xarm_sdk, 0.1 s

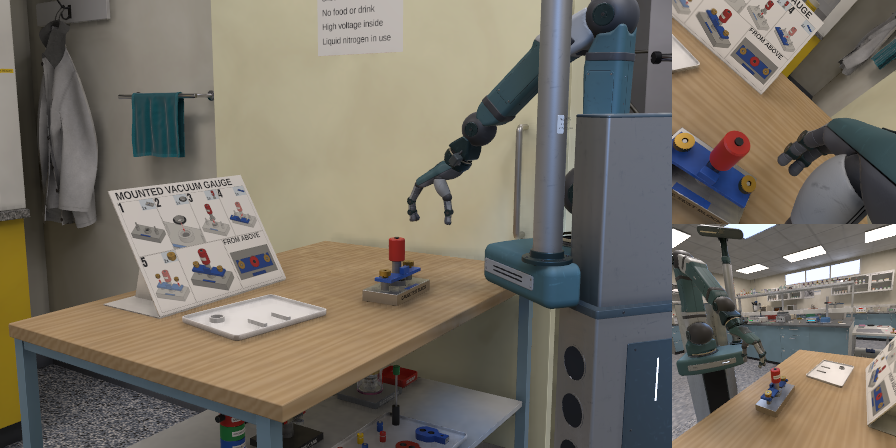R 361 213 185, 0 0 -100, 84 54 0, 75, tips 15 1 124, 24 91 125, 6 92 125. Base. Camera -1207 927 455, 94 -29 -16, -30 -96 -1
arm.set_servo_cartesian([360.9, 212.9, 185.2, 179.9, -0.1, 122.7])
arm.set_gripper_position(665)
arm.move_thumb(14.6, 1.4, 124.0)
arm.move_index(23.8, 91.5, 125.2)
arm.move_middle(6.0, 91.5, 125.0)
base.move(0.0, 0.0, 0.0)

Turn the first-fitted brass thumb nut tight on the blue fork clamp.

finish()
